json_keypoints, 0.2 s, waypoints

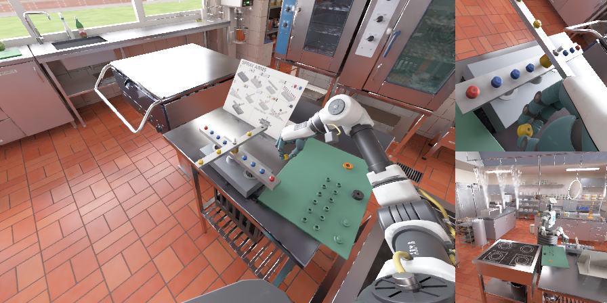R 460 -370 153, 0 0 -100, 62 78 0, 8, tips 15 36 124, 25 59 126, 6 58 125, -10 43 56, -22 42 51. Base. Head -17 44. Camera 71 -31 622, 69 -21 -69, -29 -96 0
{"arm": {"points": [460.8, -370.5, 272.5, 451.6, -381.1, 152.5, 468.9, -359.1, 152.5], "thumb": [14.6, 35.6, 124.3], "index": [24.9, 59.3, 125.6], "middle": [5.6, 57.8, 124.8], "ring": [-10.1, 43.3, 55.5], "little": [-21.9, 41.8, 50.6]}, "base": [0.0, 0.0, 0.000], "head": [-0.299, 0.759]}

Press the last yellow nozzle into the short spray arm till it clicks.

{"arm": {"points": [517.3, -369.8, 286.6, 510.3, -376.3, 166.5, 525.1, -362.9, 166.6], "thumb": [19.1, 58.7, 115.2], "index": [21.2, 45.3, 120.0], "middle": [5.2, 48.5, 120.3], "ring": [-10.2, 43.5, 55.4], "little": [-21.5, 41.8, 50.6]}, "base": [-0.3, -0.1, 0.000], "head": [-0.286, 0.750]}
